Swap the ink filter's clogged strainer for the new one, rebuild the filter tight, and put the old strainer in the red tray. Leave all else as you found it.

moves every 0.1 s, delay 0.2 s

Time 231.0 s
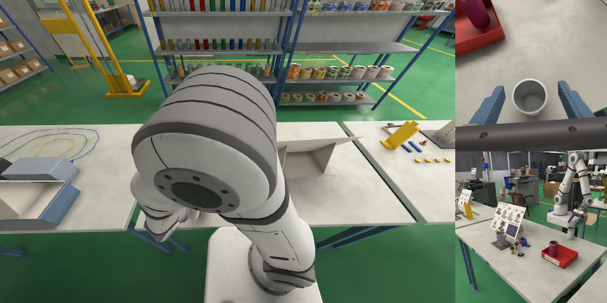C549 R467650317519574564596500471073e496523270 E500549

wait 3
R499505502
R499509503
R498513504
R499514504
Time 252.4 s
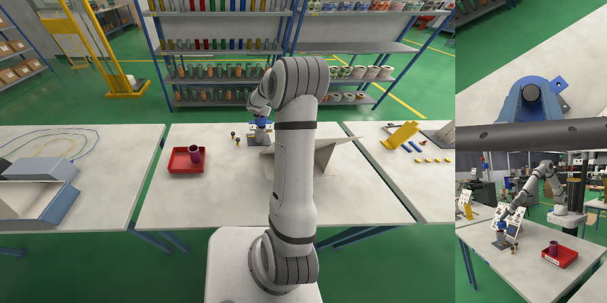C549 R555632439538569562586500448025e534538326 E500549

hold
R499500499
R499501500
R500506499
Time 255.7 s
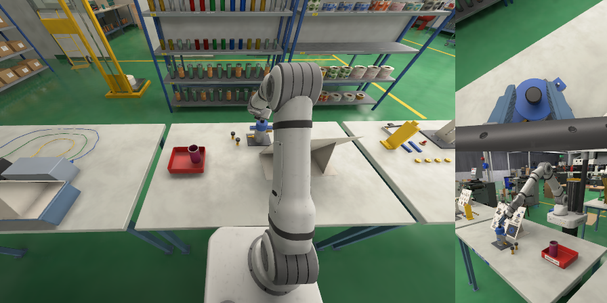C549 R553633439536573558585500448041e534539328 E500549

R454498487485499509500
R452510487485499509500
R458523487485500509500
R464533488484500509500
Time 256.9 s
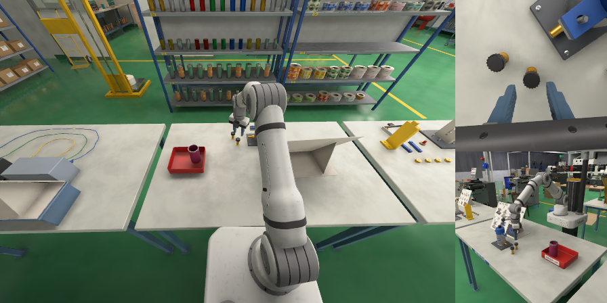C549 R518666427501600501586500449041e526561346 E500549

hold
hold
R500502500
R500508500
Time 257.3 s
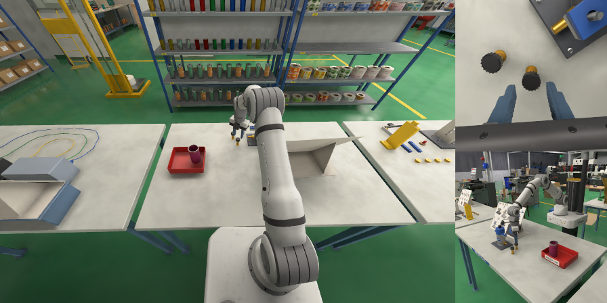C549 R517666427500600500586500449041e526562347 E500549

R500514499
R500516499
R500515500
R500510500
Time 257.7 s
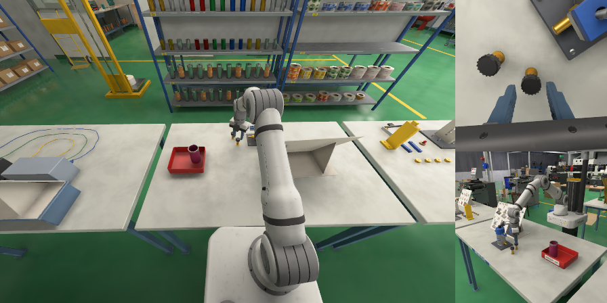C549 R517671427500600500586500449041e526564348 E500549

R500506500
hold
hold
R500499500500500500460
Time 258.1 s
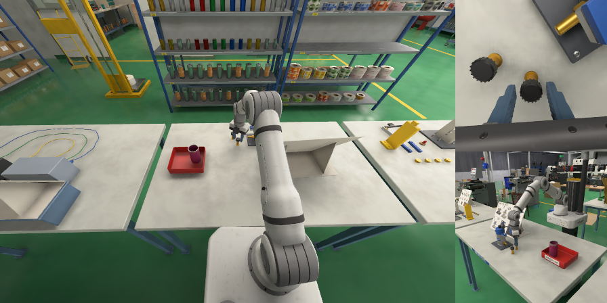C549 R517675427500600500586500449041e526566349 E500549

hold
hold
hold
hold
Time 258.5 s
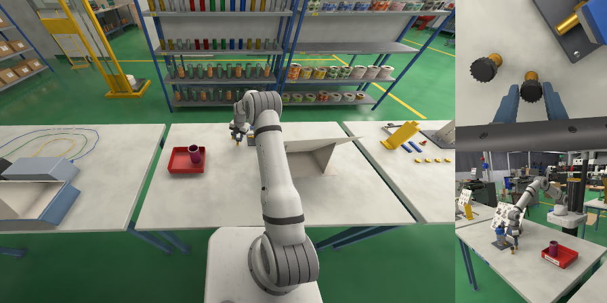C549 R517674427500600500586500449028e526566349 E500549

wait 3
R500487499
R502474499
R510461495500499500500
R519456492500498500500
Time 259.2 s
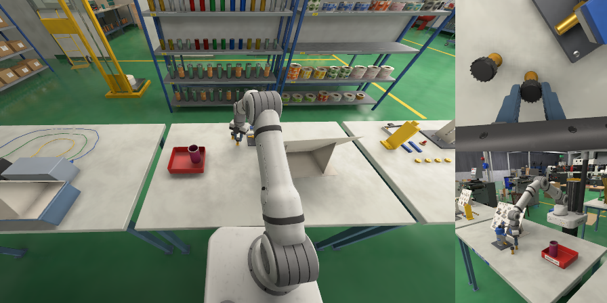C549 R518669427500600500586500449028e526563347 E500549

R527454490500498500500
R531455490
R534456493500499500500
R537457496499498500500
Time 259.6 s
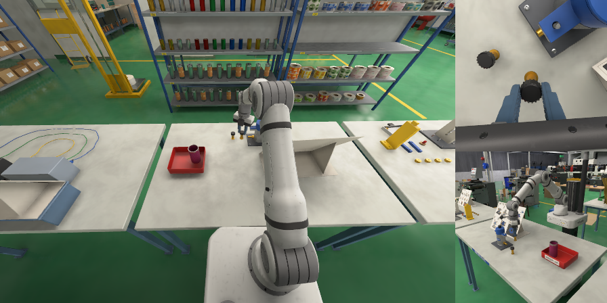C549 R528650423500600501587500451028e532551339 E500549

R540460500499498500500
R541462505500498499500
R542465511
R542470516500499500500
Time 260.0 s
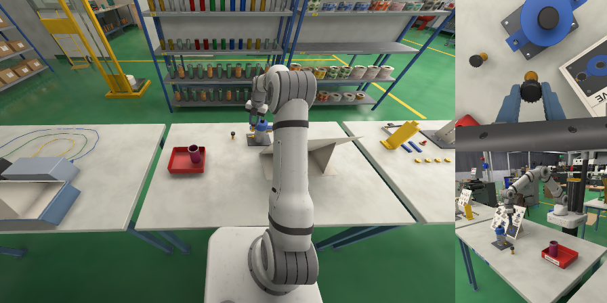C549 R542635422499600500589500454028e540546335 E500549

R543482523500498500500
R541496528500498500500
R532518526
R522534521500499500500
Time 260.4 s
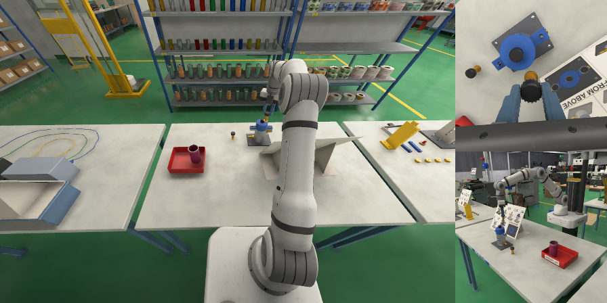C549 R561624430500600500590500456028e548554341 E500549

R511537513
R504529506501499499500
R501516501
hold
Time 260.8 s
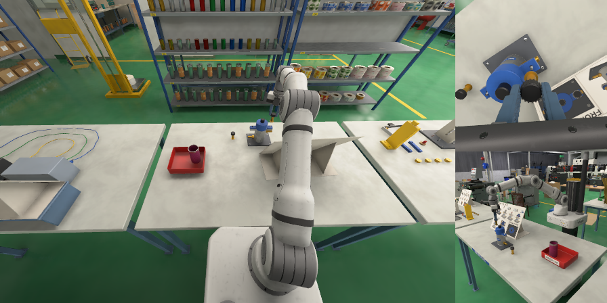C549 R569637437500600499590500457028e552565347 E500549

hold
hold
R499502499
R499505499
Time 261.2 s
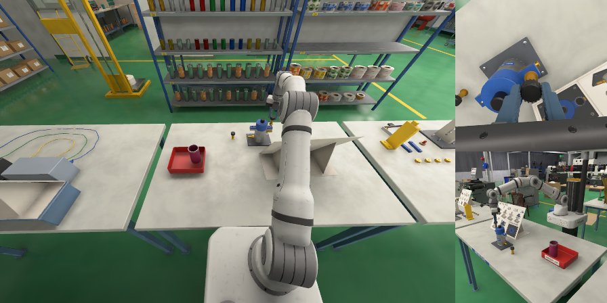C549 R569640438500600500591500458028e552565348 E500549

R499507499
R499508499
R500507499
R500507499
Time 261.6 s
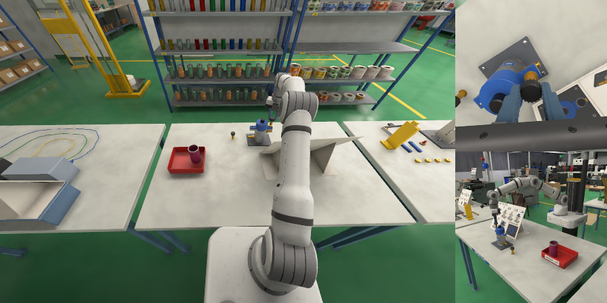C549 R569643438501600500591500457028e552566348 E500549

hold
R499502499
hold
hold
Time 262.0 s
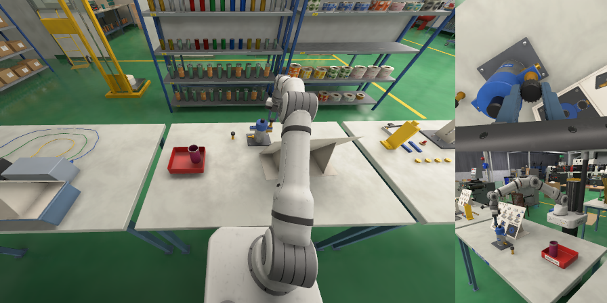C549 R569644438501600501591500458028e552566348 E500549

R499502499499523501500
R499502499499546501500
R499502499499555501500
R499502499499556501500
R499502499500556501500
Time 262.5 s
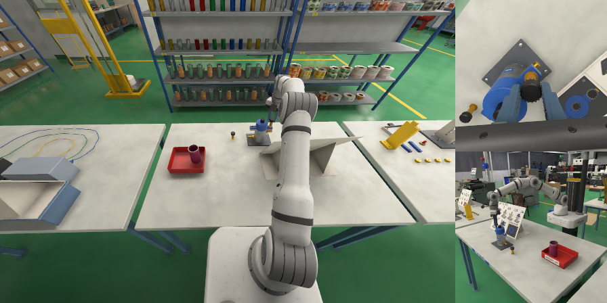C549 R569644438501600500557500418028e552566348 E500549

R499502499500556501500
R499502499499556501500
R499502499500557501500
R499502499500557501500
